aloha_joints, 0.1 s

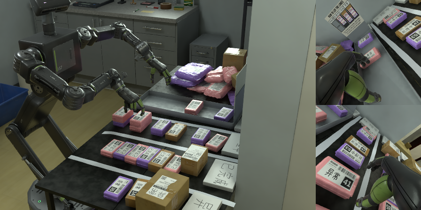R joints 68 7 -89 99 27 -91 89, 465 71 122, 7 0 -100, 100 2 7, 83, tips 15 -2 125, 24 96 126, 6 96 125, -10 40 66, -22 39 59. L joints 49 83 -59 117 51 -51 47, 465 379 172, 8 1 -100, -100 -2 -8, 84, tips 15 3 124, 24 -96 125, 6 -96 125, -10 -40 66, -21 -39 59. Torso joints 413. Base. Camera 1416 -1481 1073, -41 79 -45, 89 45 -2
[0.847, 1.442, -1.038, 2.038, 0.895, -0.884, 0.814, 0.88, 0.015, 0.003, 0.124, 0.024, -0.096, 0.125, 0.006, -0.096, 0.125, -0.010, -0.040, 0.066, -0.021, -0.039, 0.059, 1.183, 0.130, -1.557, 1.729, 0.472, -1.592, 1.556, 0.87, 0.015, -0.002, 0.125, 0.024, 0.096, 0.126, 0.006, 0.096, 0.125, -0.010, 0.040, 0.066, -0.022, 0.039, 0.059, 0.413, 0.000, 0.000, 0.000]

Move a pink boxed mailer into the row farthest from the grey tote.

[0.856, 1.497, -1.031, 1.991, 0.995, -0.832, 0.712, 0.88, 0.015, 0.003, 0.124, 0.024, -0.097, 0.125, 0.006, -0.097, 0.125, -0.010, -0.040, 0.066, -0.021, -0.040, 0.059, 1.158, -0.009, -1.584, 1.563, 0.442, -1.553, 1.570, 0.86, 0.015, -0.002, 0.125, 0.024, 0.096, 0.126, 0.006, 0.096, 0.125, -0.010, 0.040, 0.065, -0.021, 0.039, 0.059, 0.413, 0.000, 0.000, 0.000]
